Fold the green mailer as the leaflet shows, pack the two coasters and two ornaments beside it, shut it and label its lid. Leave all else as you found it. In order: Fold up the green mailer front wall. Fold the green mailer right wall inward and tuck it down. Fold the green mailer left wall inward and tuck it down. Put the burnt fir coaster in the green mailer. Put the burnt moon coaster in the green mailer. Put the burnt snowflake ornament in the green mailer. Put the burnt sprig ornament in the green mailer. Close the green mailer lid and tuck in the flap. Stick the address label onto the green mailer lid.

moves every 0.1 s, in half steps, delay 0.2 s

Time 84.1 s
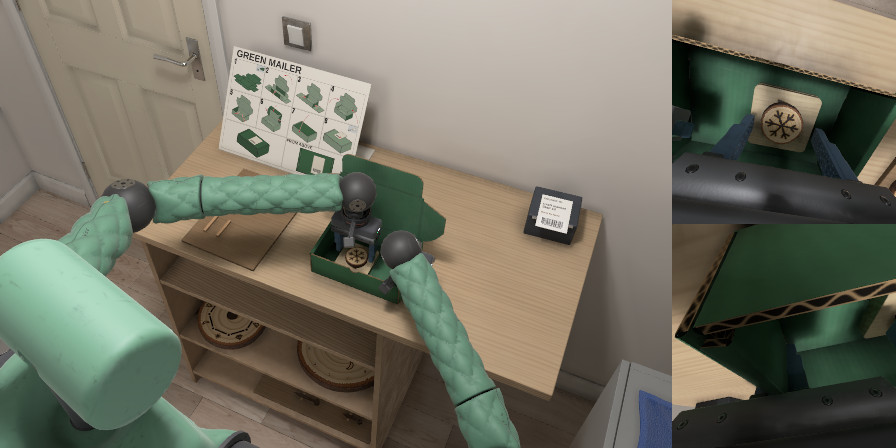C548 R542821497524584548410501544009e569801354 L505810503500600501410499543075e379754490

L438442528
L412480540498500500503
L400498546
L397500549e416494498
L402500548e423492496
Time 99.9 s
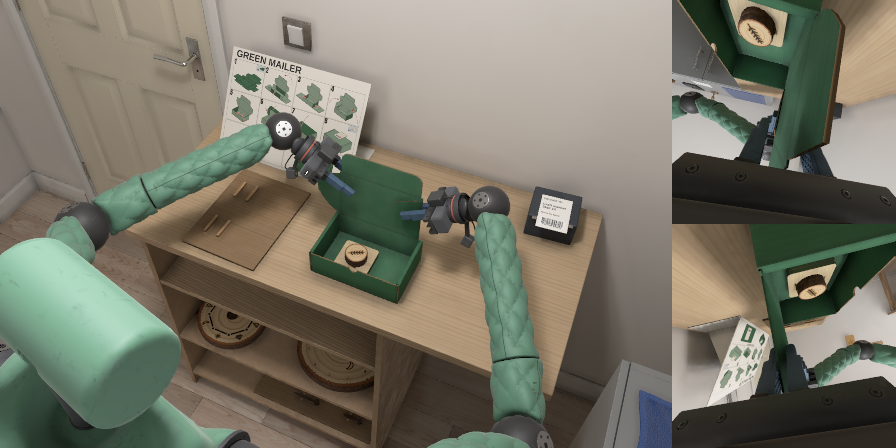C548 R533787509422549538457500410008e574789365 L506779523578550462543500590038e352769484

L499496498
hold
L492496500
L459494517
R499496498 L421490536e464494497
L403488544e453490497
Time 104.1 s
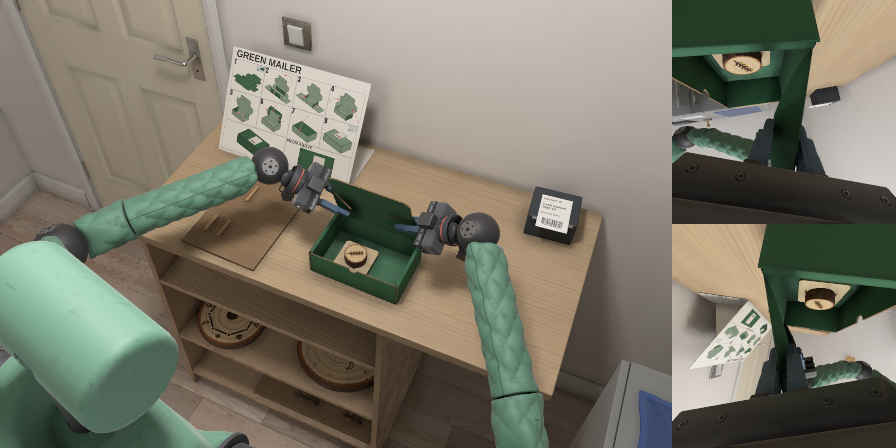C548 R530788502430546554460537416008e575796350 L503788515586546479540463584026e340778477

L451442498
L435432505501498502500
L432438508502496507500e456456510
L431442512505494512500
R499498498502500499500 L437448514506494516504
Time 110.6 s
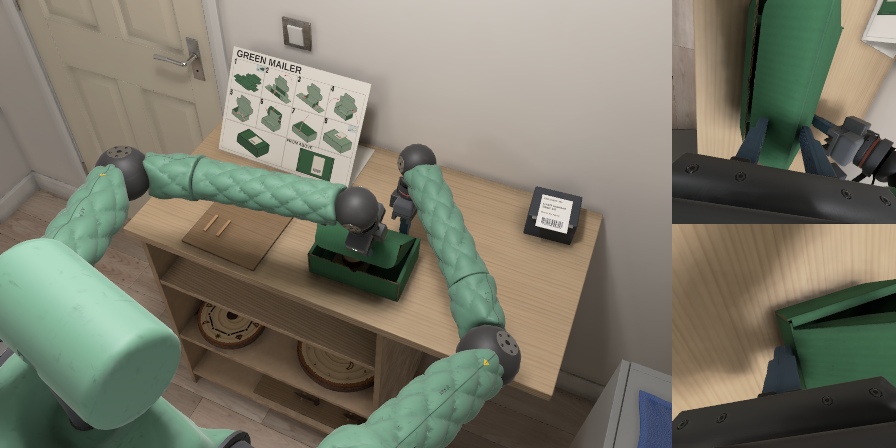C548 R535814513489597479457476413000e562767399 L514788488518591537539459582042e381738494

hold
hold
L498512500521500491497
L497524497540500481495
L495528495544500478500
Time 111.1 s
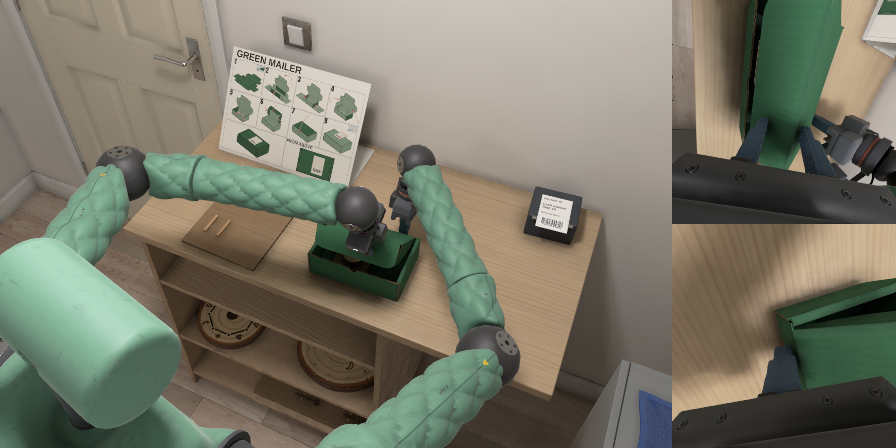C548 R535815513489597479457476413000e562767399 L515788489519590539539457581042e381738494

L495526495544500478497
L496528493540502479500e498530493
L496528493535502482500
L498526493526500488500
L498524493516500494505
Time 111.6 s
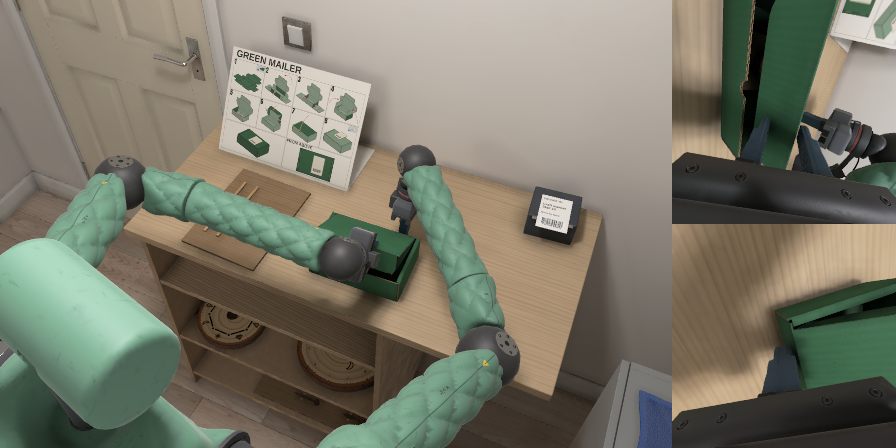C548 R535815513489597479457476413000e562768399 L514796486534564569527423558036e378745493

L498514493488500507500
L496504493458500521509
L494496490446500526500e499480506
L493496488444500526500e507480504
L493494486442500527500
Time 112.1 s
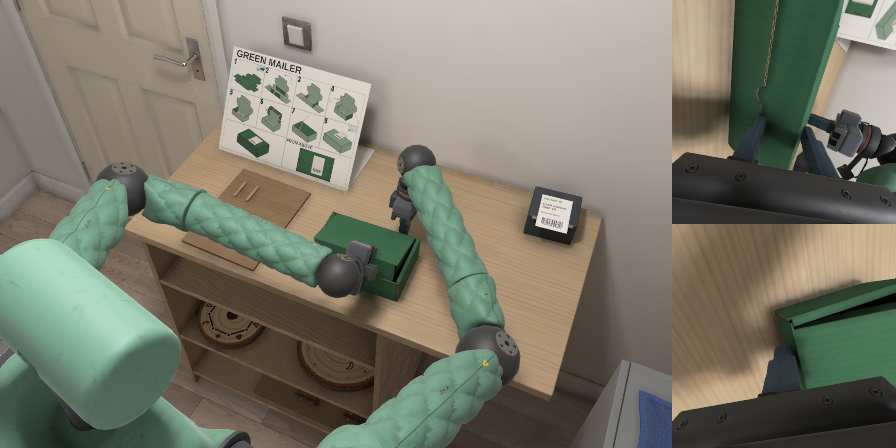C548 R534815513489597479457476413000e562768399 L513800485530573562531431566046e379745493

L495498488442500527500
L496500491442502527500
L496506491447502524500
L496516491462500520503
L496528493481500512500
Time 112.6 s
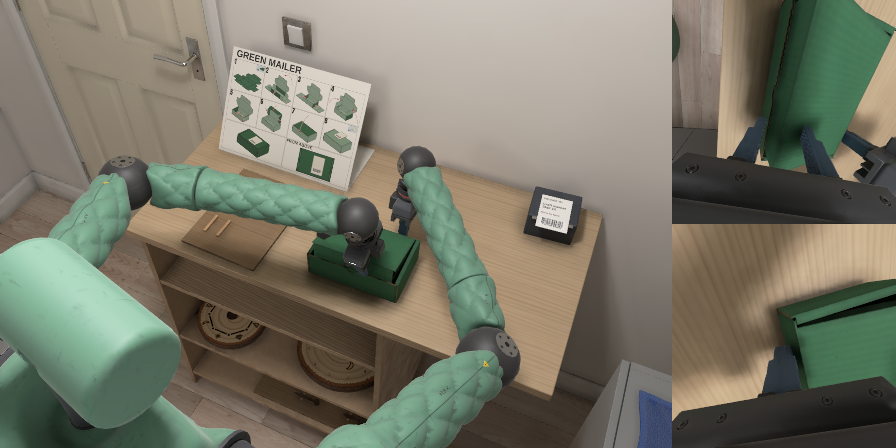C548 R534815513488597479458476413000e562768399 L512800482508599514543484589046e383744492

L496530493491500504500
L495524495
L497512497
hold
hold
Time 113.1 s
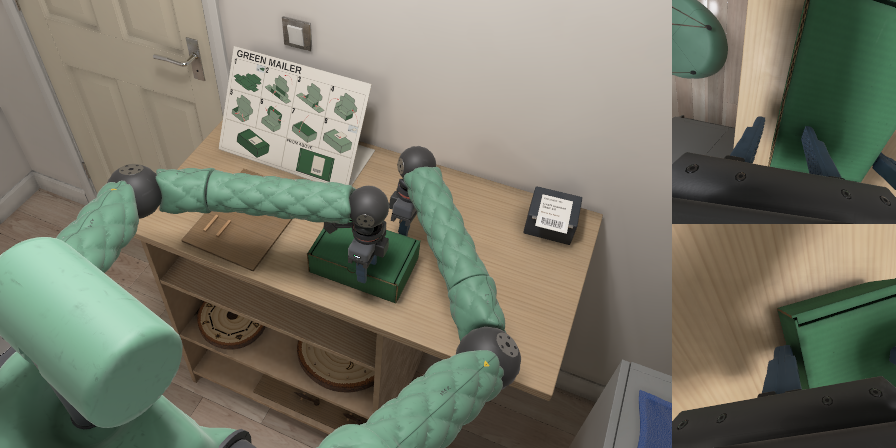C548 R534815513488597479458476413000e562768398 L511807481501600499543500590049e384749491

R522458501502500499510e504468515 L492458515500500500495
R549420500505500497519e531432509 L487424536500500500481
R571412488516498492500e554436480 L479430563
R580432474530498487511e565468446 L472460580500498500466
R590450468539498485500e568488424 L470472591
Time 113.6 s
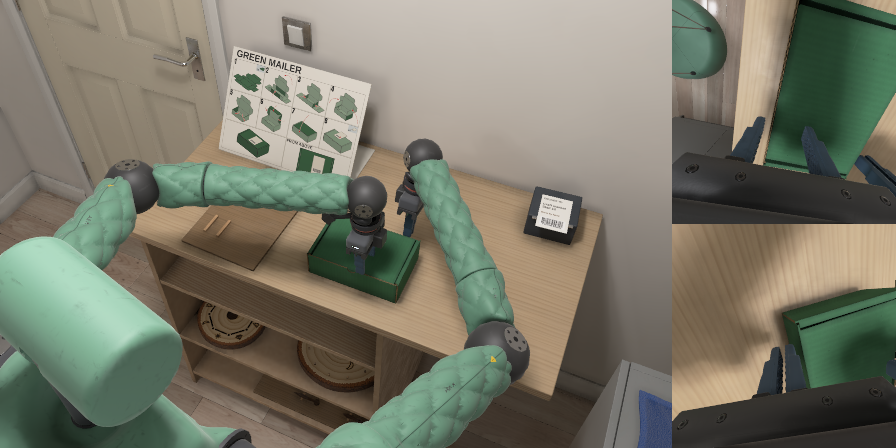C548 R542805513490598482457480412019e571758395 L509797487501600500544500590049e382742493

R596462470541496483500e564496415 L471474594500498500476
R603480474542496481500e556504415 L470474598
R603494482539498483500e544508420 L472476588
R604502488537498484500 L481486553
R605508491537498484503
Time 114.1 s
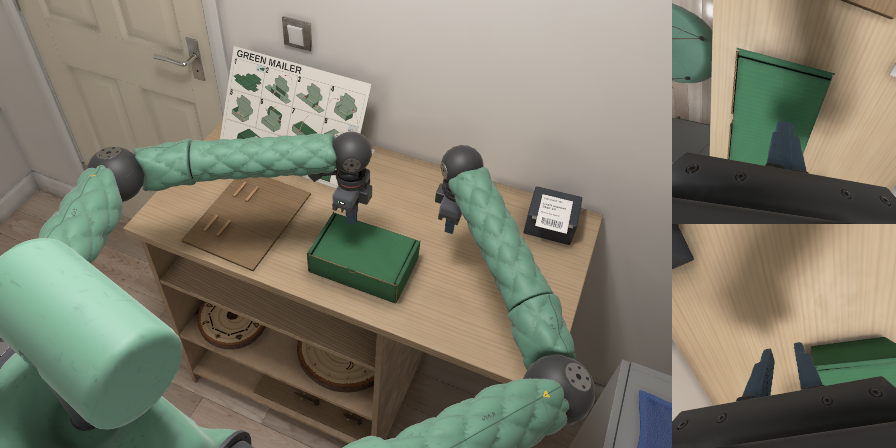C548 R568795505506598519460520410028e590756369 L502790513501600499542500591000e375737495

R605508491537498482500 L496498499502500500500
R605510491537498482500
R605510491537496484500
R603510492537496484500
R603510492537498484500
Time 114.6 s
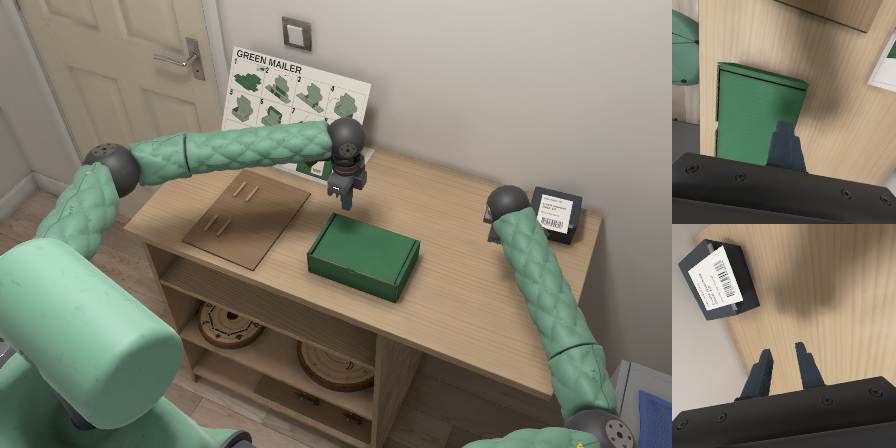C548 R599798503519583552468555423031e598760346 L500789517501600500542500591000e374736495

R599510491534498486500e503518464
R559504494521500491500
hold
R496496501502500499500 L496496499
hold
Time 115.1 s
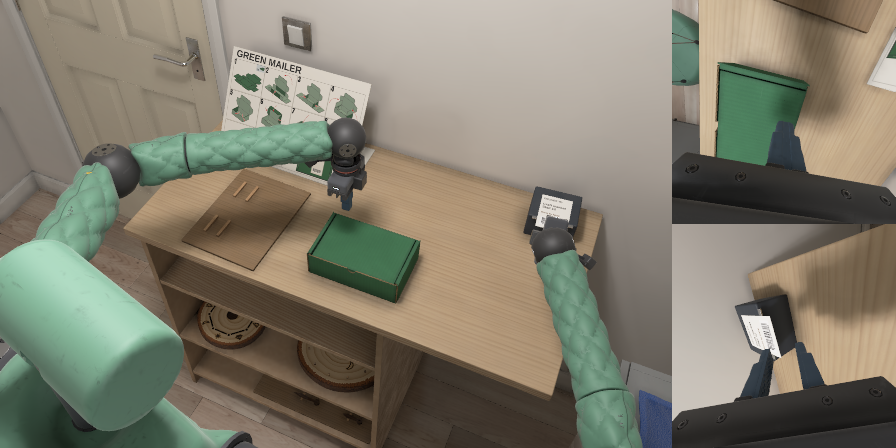C548 R621801502527565572477576440031e600762335 L500789517501600500542500591000e374737495

hold
hold
hold
L497496497
R494494499 L495494497
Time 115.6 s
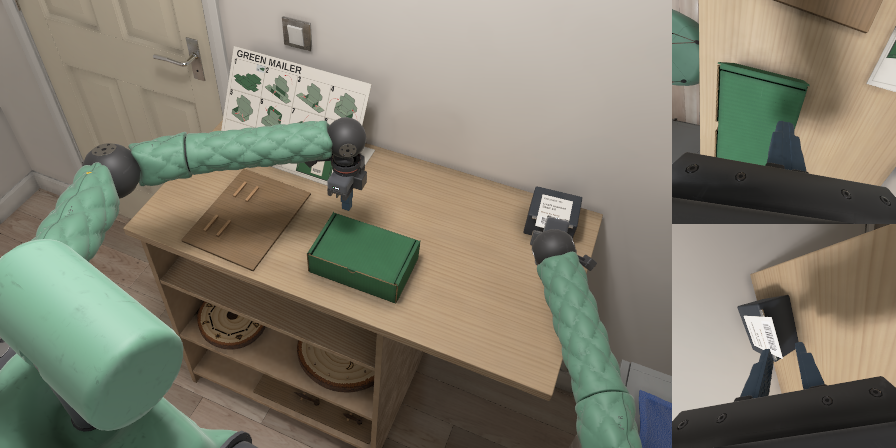C548 R621801502527564572477577440031e600763335 L500789517501600500542500591000e374736495

R492492498
L494496499
hold
hold
R507506520
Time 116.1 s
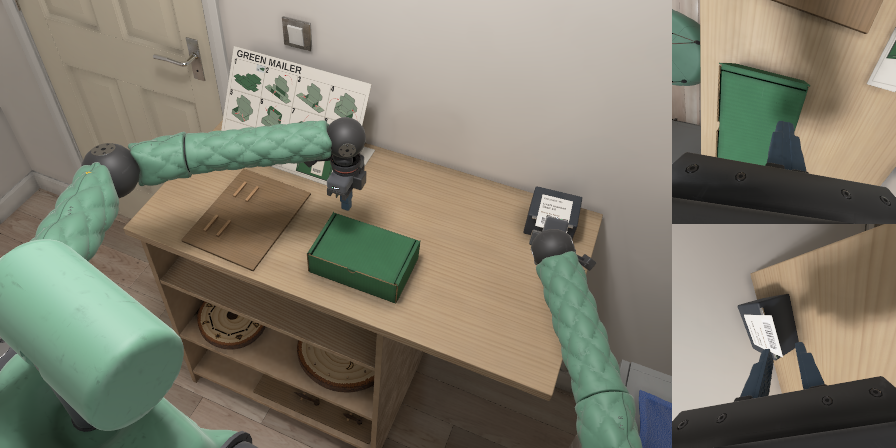C548 R621800502527564572477577440031e600763334 L500789517501600500542500591000e374736495

R515516541
R513516548
R514512543
R512506536
R509504529
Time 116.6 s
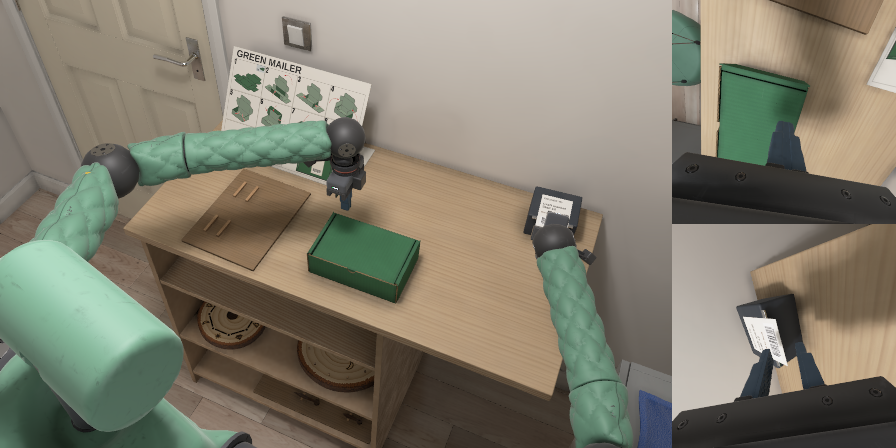C548 R624804510527564572477577440031e597764344 L500789517501600500542500591000e374736495

R504500515
R499496504500500500484
R498488500
R498480500500500500469
R498478501
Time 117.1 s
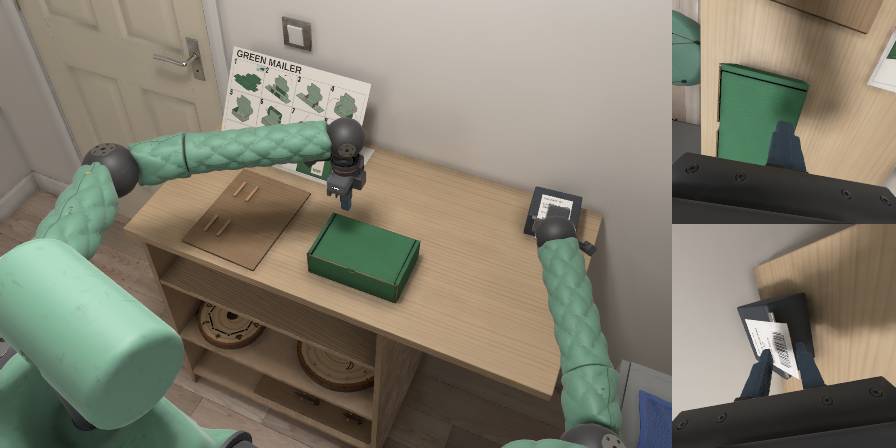C548 R626806515527564572477577440021e595764349 L500789517501600500542500591000e374736495

R496486499
R496490499
hold
hold
hold
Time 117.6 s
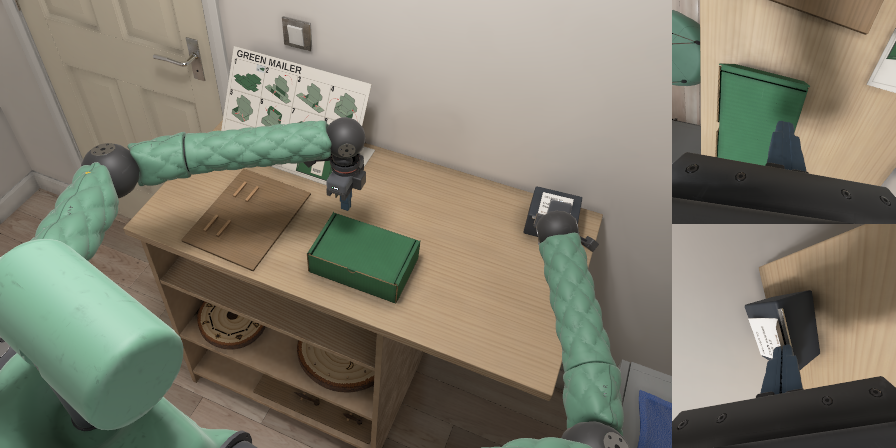C548 R627802516527564572477577440000e596763350 L500789517501600500542500591000e374736495

hold
hold
R495496497
hold
hold
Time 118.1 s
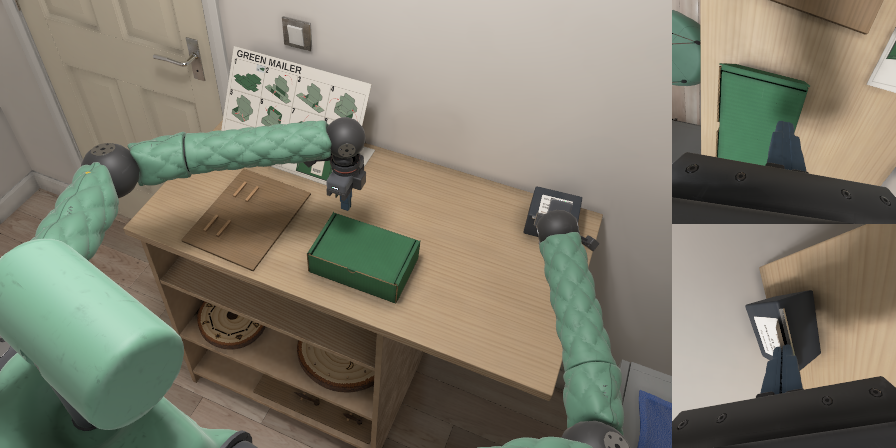C548 R627802516527564572477577440000e596763350 L500789517501600500542500591000e374736495

R492464490
R490434483
R492412484
R489410487
R462424489
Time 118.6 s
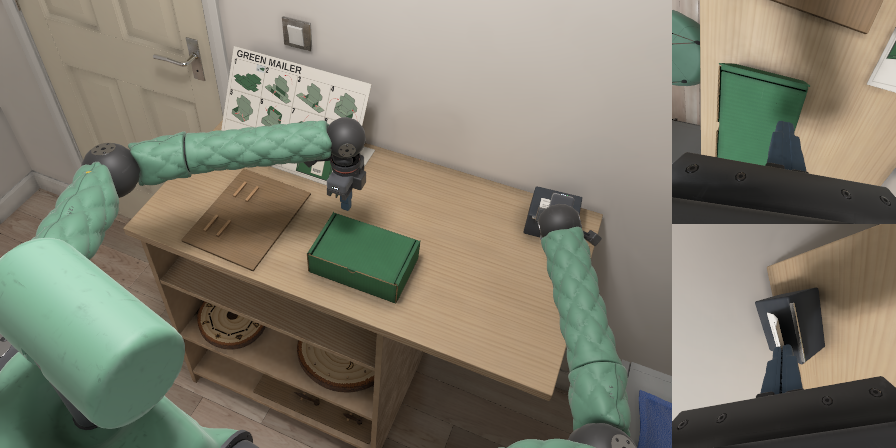C548 R626791514527564572477577440000e598759347 L500789517501600500542500591000e373736495

R433446486500502500500
R411472485 L498498500
R397488483e494510509
R393498482500502500500
R393500482
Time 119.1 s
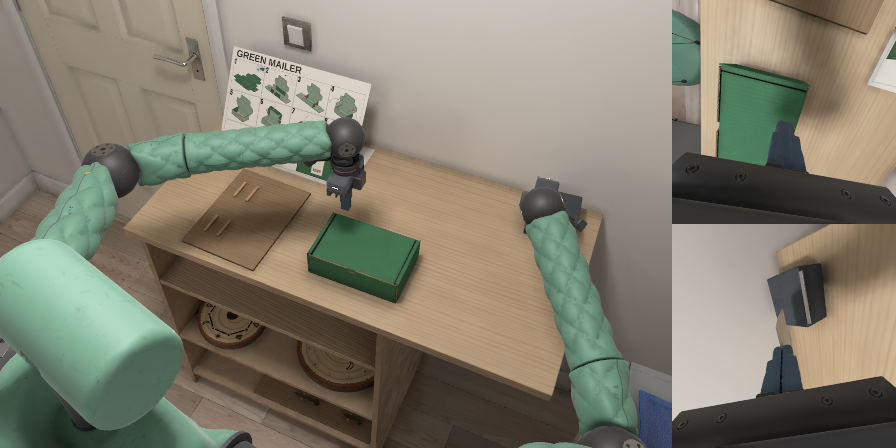C548 R607779510527564572476577441000e600757344 L500789517501600500542500591000e374736495

R389502483500502500500
R393498484
R395500483
R391500482500502500500
R393500482
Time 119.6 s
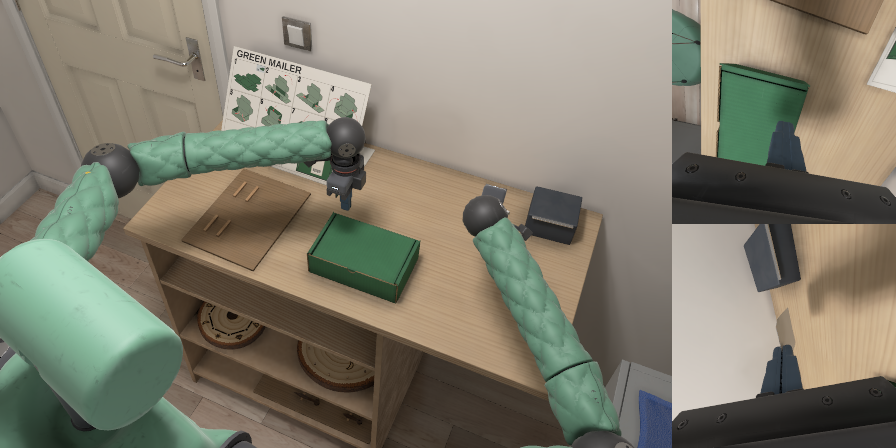C548 R578780505529564571475577441000e597763345 L500789517501600500542500591000e374736495

R391500484
R395500485498502500500
R391502482
R393500482500502500500e473522543
R395500483
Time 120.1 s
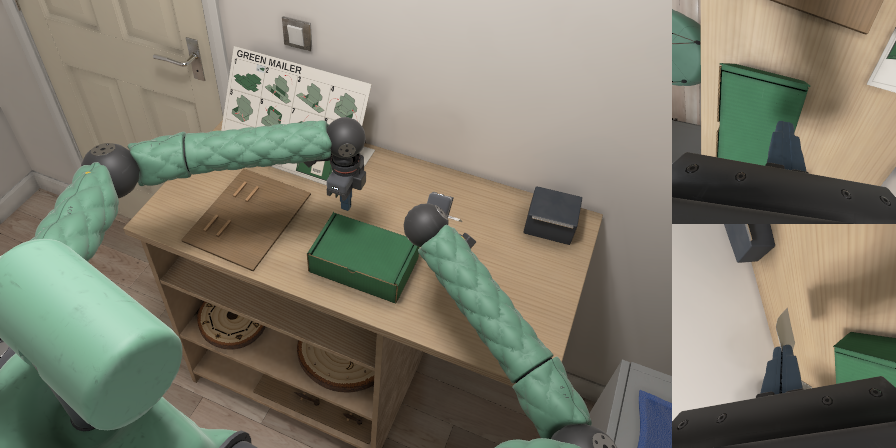C548 R549781500530564570474577441000e592770353 L500789517501600500542500591000e374736495

R391500484500502500500
R393500482
R391500482500502500500
R401500484
R436498491
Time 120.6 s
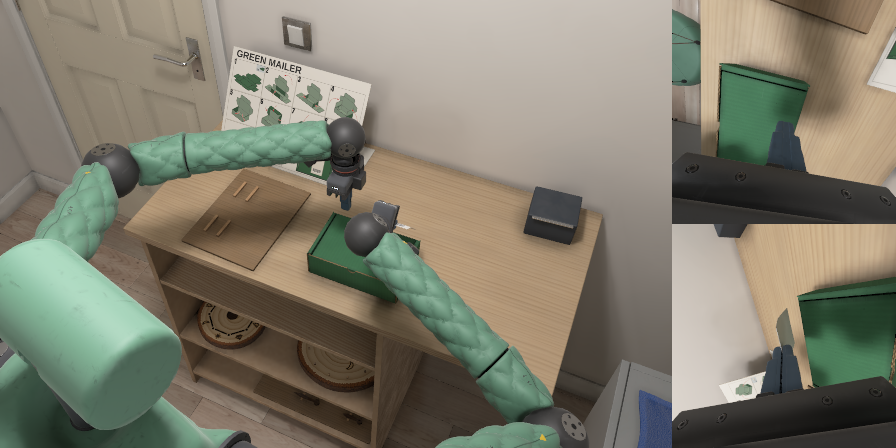C548 R520781496531564570473577442000e583776364 L500789517501600500542500591000e374736495

hold
hold
R501498496
hold
hold
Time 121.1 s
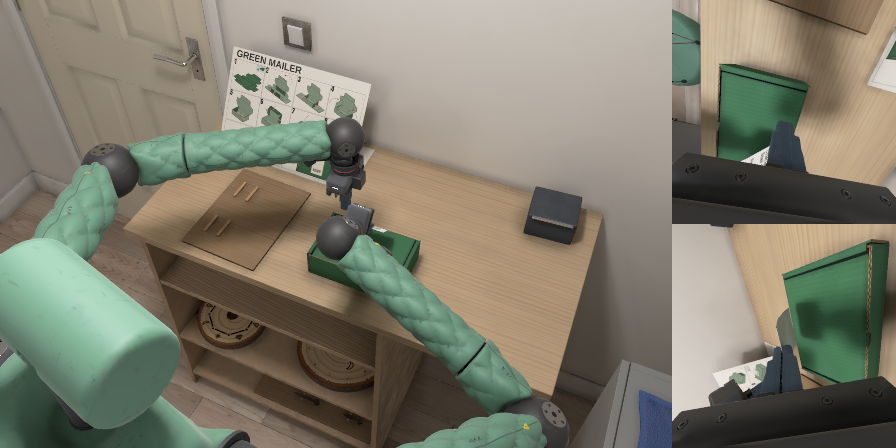C548 R513782494532564570473577442000e579778368 L500789517501600500542500591000e374736495

R500498500
hold
hold
hold
R493530488
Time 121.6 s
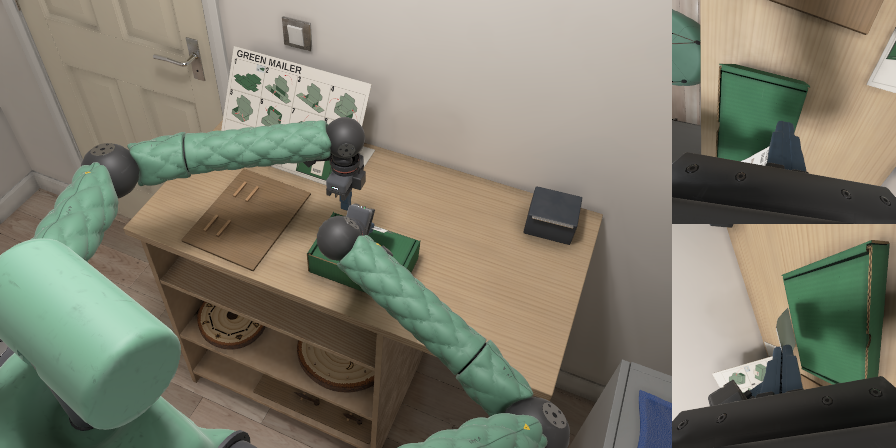C548 R513782495532564570473577442000e579778368 L499789517501600500542500591000e374736495

R489564479
R488574474
R489566479e493526480
R491554487
R497536495
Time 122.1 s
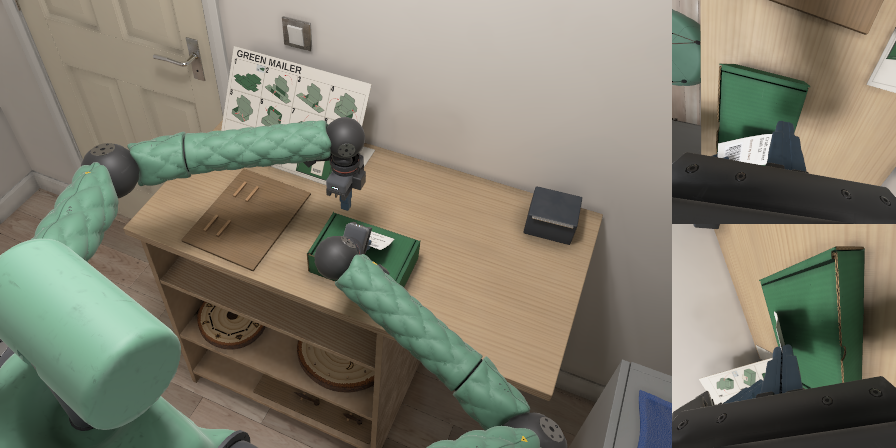C548 R511797490532564570473577442000e578785362 L500789517501600500542500591000e374736495

R499518498
hold
hold
hold
L539502476e548502495
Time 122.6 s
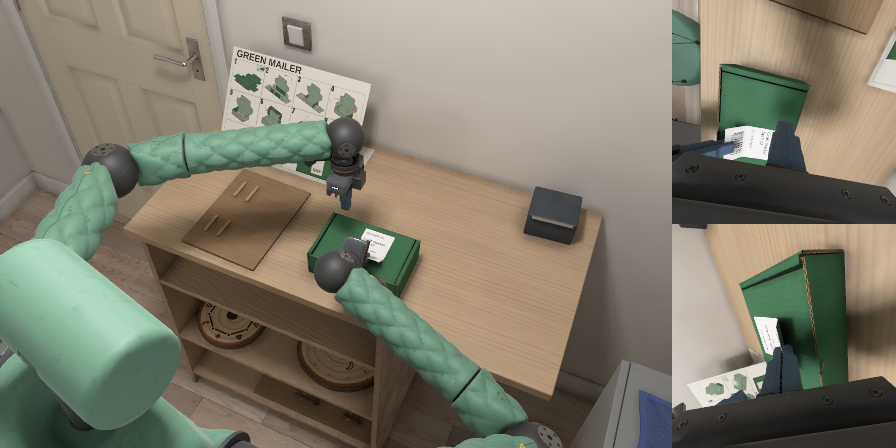C548 R510802490532564570473577442000e578787360 L500789517501600500542500591000e374736495

L578510459
L579528462
L550548479
L524560494
L503560503
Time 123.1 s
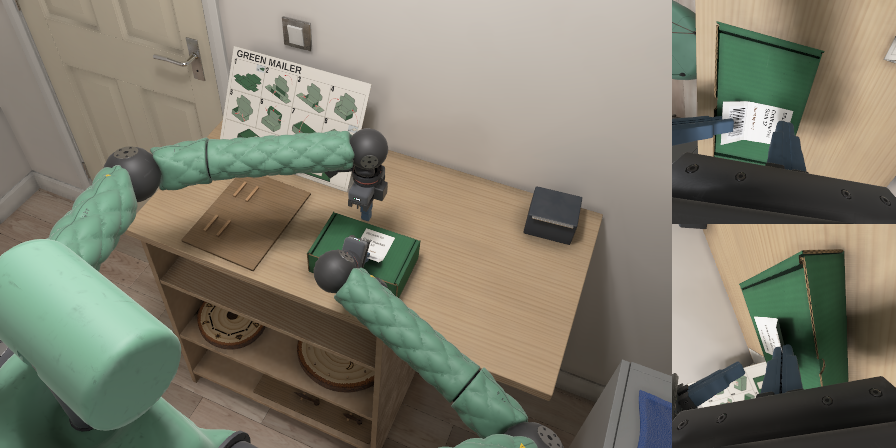C548 R511802490531564570473577442000e578787361 L514796510500600500542500591000e388739493

L497546503
L496528499
L499508498
R499496498500500500514
R499492498
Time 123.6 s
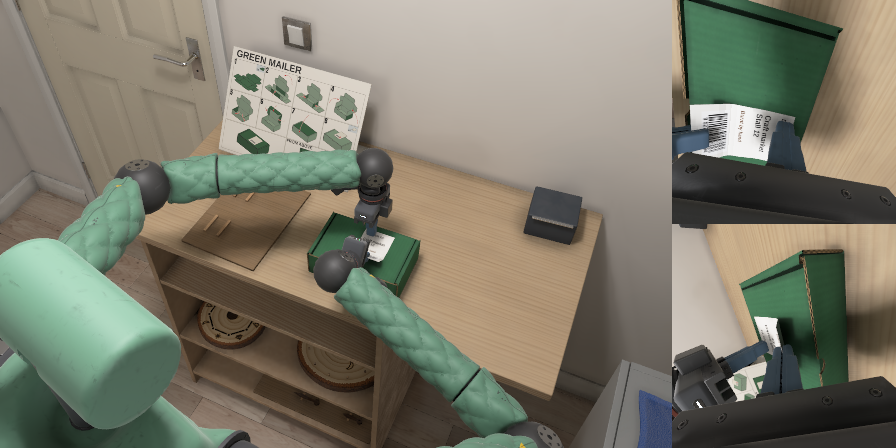C548 R510802490532564570473577442000e578787360 L515806511501600500542500591000e389745491

R495486495
R484488473 L498502500
R475492451
R470498439500498498500
R471506442504494499494
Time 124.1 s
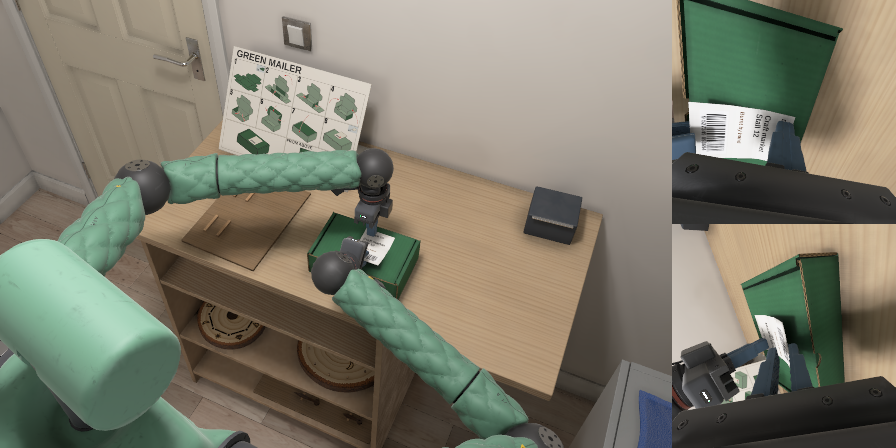C548 R508800484532564570473577442014e578787359 L515806511501600500542500591000e390745491

R479530458511478497500
R489552477518460494487
R498558491520456495500
R503554503520462495500e529486439
R508534518511478497500e514488477 Le513500499
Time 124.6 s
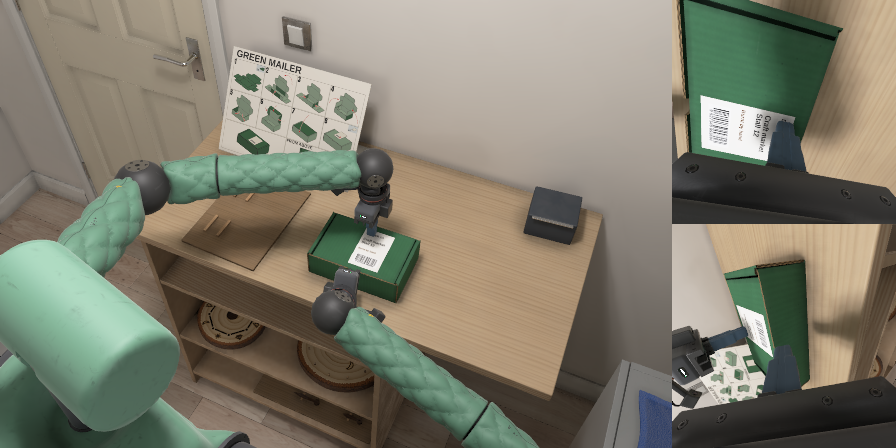C548 R504810475515554583489584447000e584788341 L515806511500600500542500591000e390745491

R508520525e501496502
R505508520500498500500
hold
hold
hold
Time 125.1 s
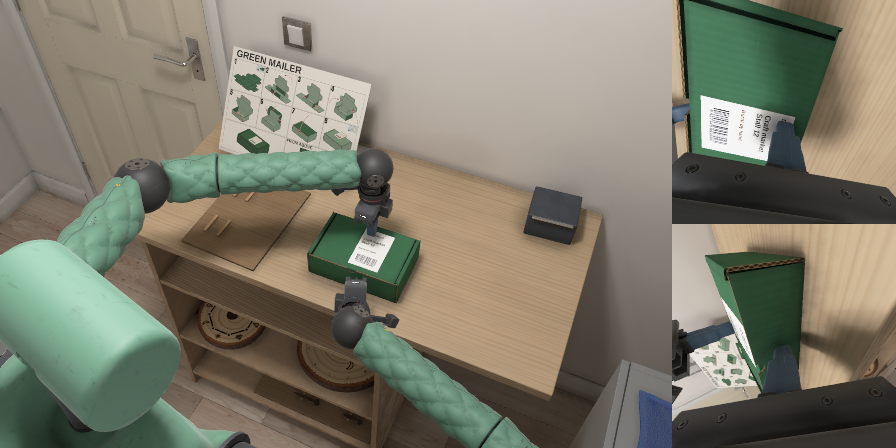C548 R506816479507550586496587450000e586787338 L515806511501600500542500591000e390744491

L489502477
L478502456
L472504446
L471504443
L472504446
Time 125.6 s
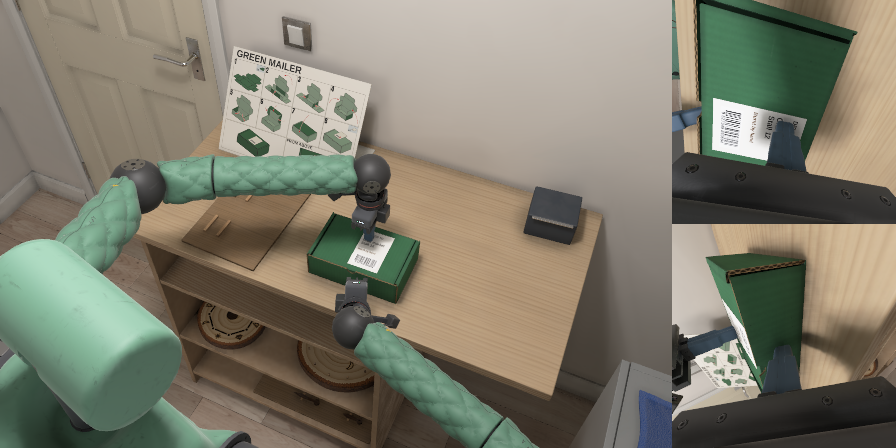C548 R506816479507550586495587450000e586787338 L512807504501600501542499591000e385745492

L474504446
L473504448e486512499
L477500451e490506500
L499484477
L526468512
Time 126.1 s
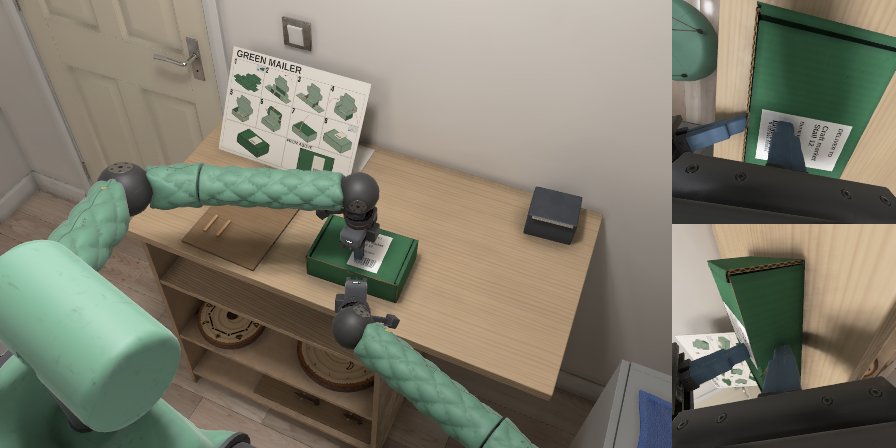C548 R506816479507550586495587450000e586787338 L506807490501600501542499591000e379747492

L547470542
L560486558
L563494563
L557496561e573492487
L535510541e554500488
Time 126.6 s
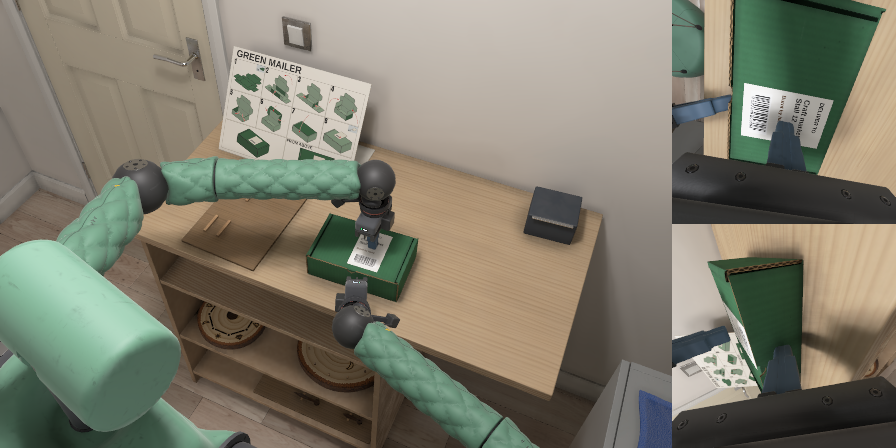C548 R506816479507550586495587450000e586787338 L519803501500600499542500591000e392744491

L512522517e527510490
L501516506e518514492
L496502499
L487502476
L478502456
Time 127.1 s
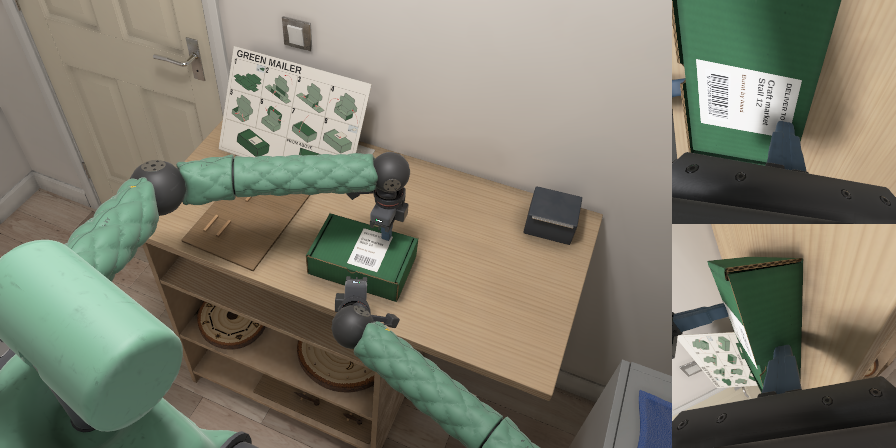C548 R506816479507550586496587450000e586787338 L524806507501600500542500591000e398744490

L472504446
L472504446
L472504446
L472504446e488512499
L472504446e484508500
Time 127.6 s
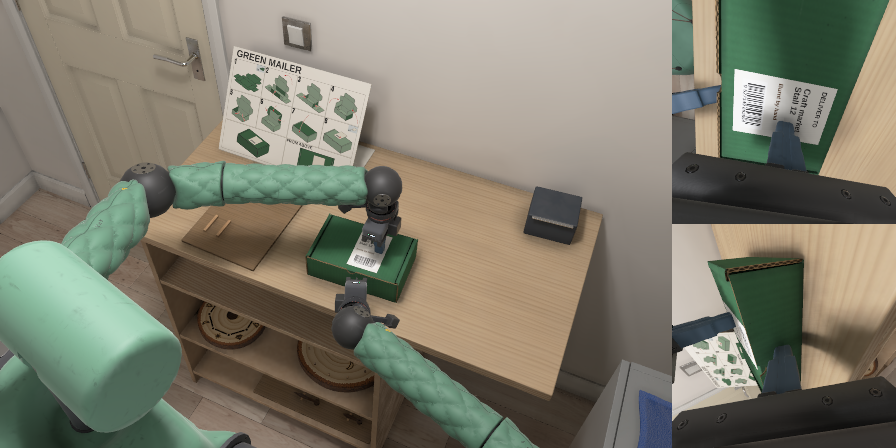C548 R506816479507550586496587450000e586787338 L518807495501600501542499591000e391747491

L473504450
L481502467
L491502486
hold
hold
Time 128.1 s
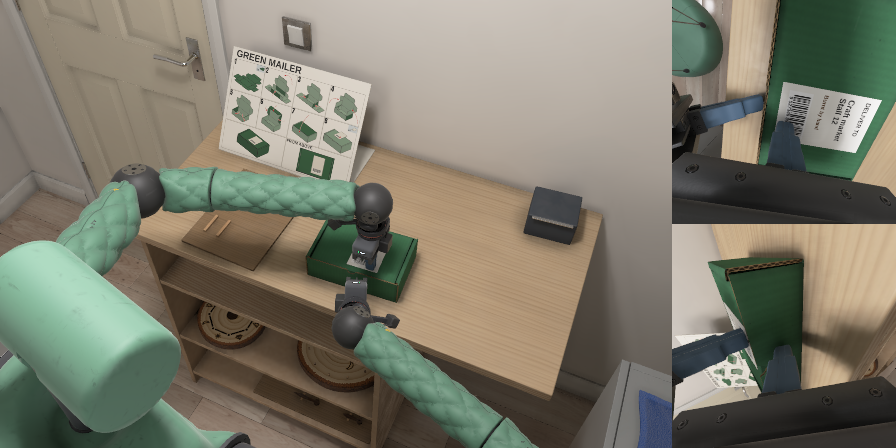C548 R506816479507550586496587450000e586787338 L513807485501600501542499591000e387748491

R491478461500500500514 L484458500498500500523
R487458425500500500539 L467416502498500500540
R505436429 L441406506500500500540
R528422451500500500540 L417424504500500500540e435466513
R541416465500500500540 L404438507500500500536e417470511
R543420474500500500540 L403444509498500500540
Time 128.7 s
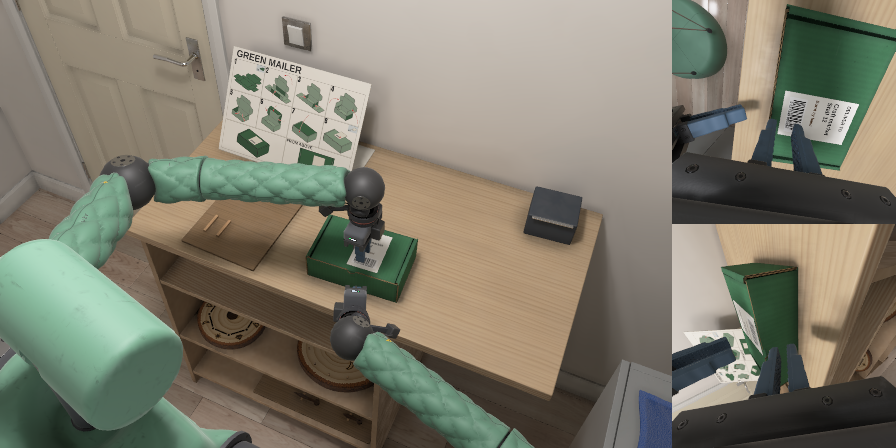C548 R507806466507550586495587450032e592780329 L504792486501600500542499591042e375740494

R547420476500500500530 L401444509
R547424476e534434469 L406446506
R527452484 L444466503
R506482493 L482486500
hold
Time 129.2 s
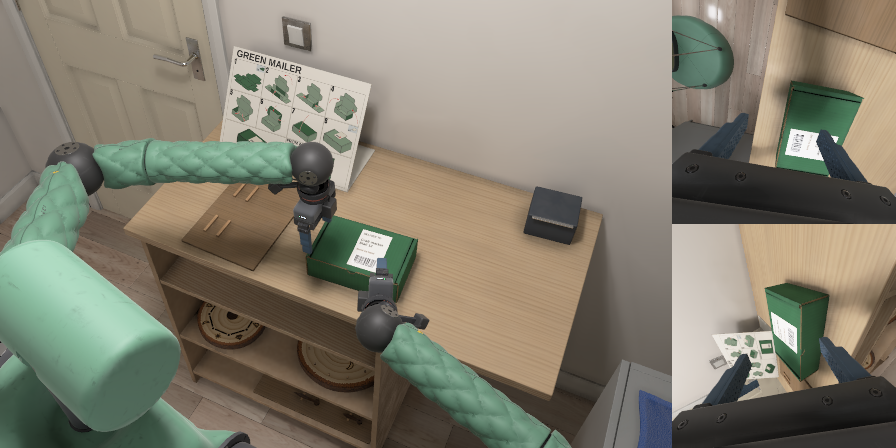C548 R520785459507550586495587450090e601764320 L479778487501600500542499591090e353734495

hold
hold
hold
L494496499
R494496499
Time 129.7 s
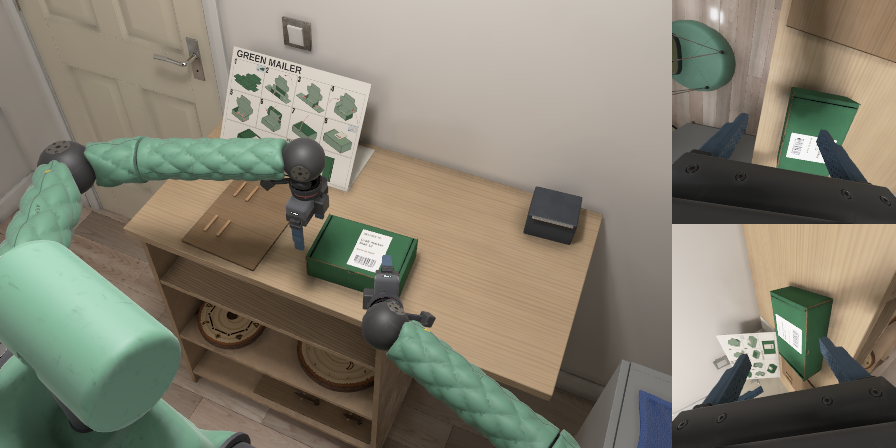C548 R520785459507550586495587450090e601764320 L479778487501600500542500591090e352734495

hold
hold
hold
hold
hold
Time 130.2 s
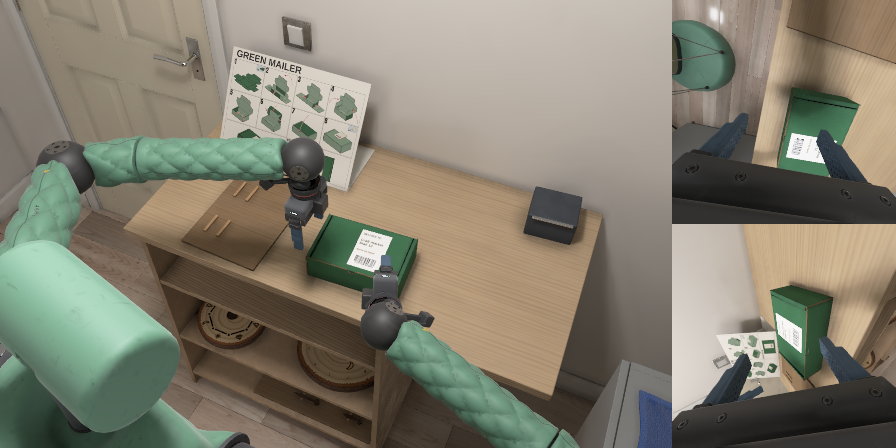C548 R519784459507550586495587450090e601764320 L479778487501600500542500591090e352734495

hold
hold
hold
hold
hold
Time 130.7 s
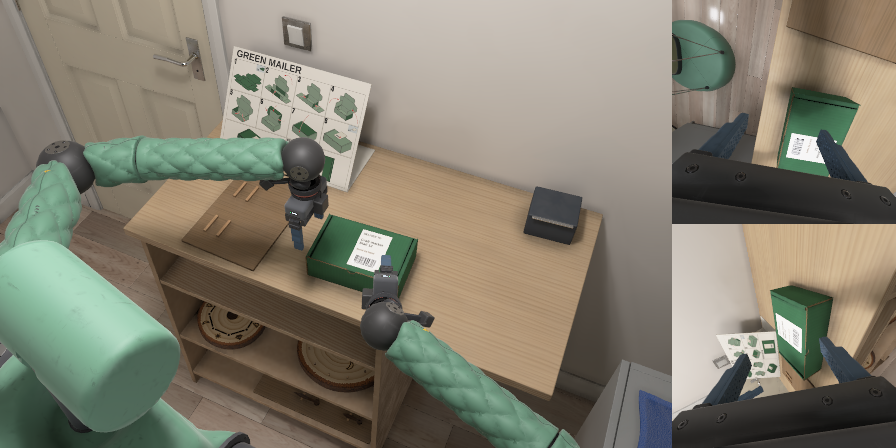C548 R519784459507550586495587450090e601764320 L479778487501600500542500591090e352734495

done
